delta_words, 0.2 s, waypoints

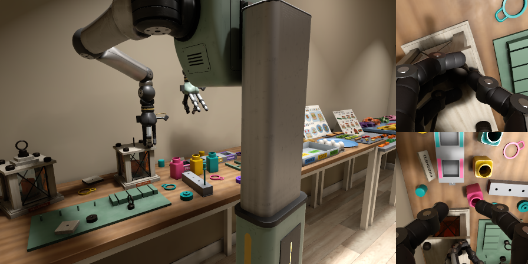R -40 102 1160, 0 100 0, 61 -1 -79, 29, tips 0 -24 145, 23 102 129, 0 23 146, -23 101 131. L -233 238 1023, 0 100 0, 20 0 -98, 18, tips 0 14 143, 23 -6 142, 0 -22 147, -23 -5 142. Base. Camera 426, 0 18 98, 100 2 0

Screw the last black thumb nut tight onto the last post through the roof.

R down 1 away 1 tipaway 0 open 1t500499500i500499500m500500500r500503497 L away 3 cw 30 close 14t500488496i500499500m500517494r500498501 B500500500
